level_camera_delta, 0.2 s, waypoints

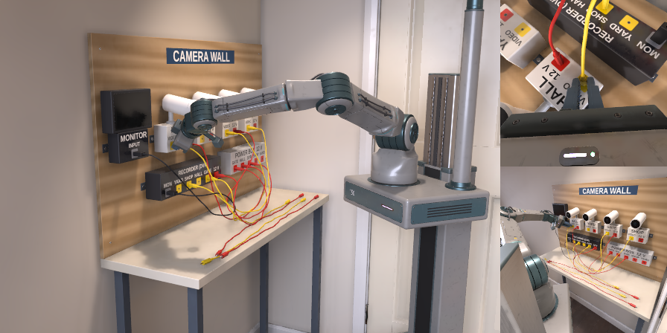R -226 244 1625, -45 47 76, -31 72 -63, 11. Base. Camera 542, 0 19 98, 100 0 0

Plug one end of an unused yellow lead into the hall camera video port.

R495500502501497502489 B500500499
